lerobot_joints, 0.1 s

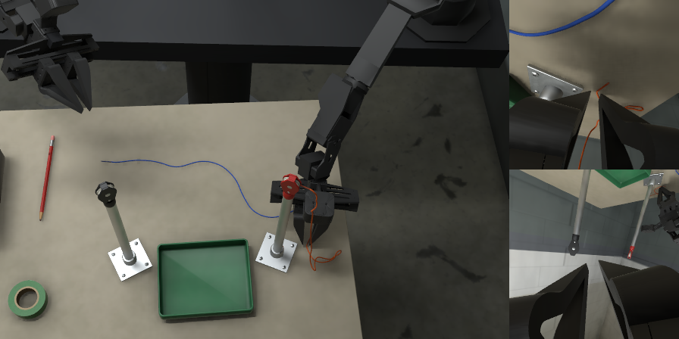R joints 32 -4 123 -13 -23 -16, 478 -192 286, 80 59 -13, -58 68 -45, 14. L joints 35 42 79 -32 31 52, 590 169 20, 57 -7 -82, 10 99 -1, 11. Camera 1031 22 1178, -45 4 -89, 1 100 4
{"right_j1.pos": 31.6, "right_j2.pos": -3.6, "right_j3.pos": 123.4, "right_j4.pos": -12.6, "right_j5.pos": -22.6, "right_j6.pos": -16.1, "right_grip.pos": 21, "left_j1.pos": 34.8, "left_j2.pos": 42.5, "left_j3.pos": 78.5, "left_j4.pos": -31.6, "left_j5.pos": 30.9, "left_j6.pos": 52.5, "left_grip.pos": 17}

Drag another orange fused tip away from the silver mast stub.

{"right_j1.pos": 31.6, "right_j2.pos": -3.6, "right_j3.pos": 123.4, "right_j4.pos": -12.6, "right_j5.pos": -22.6, "right_j6.pos": -16.1, "right_grip.pos": 21, "left_j1.pos": 34.9, "left_j2.pos": 42.2, "left_j3.pos": 79.5, "left_j4.pos": -31.7, "left_j5.pos": 30.7, "left_j6.pos": 52.4, "left_grip.pos": 17}
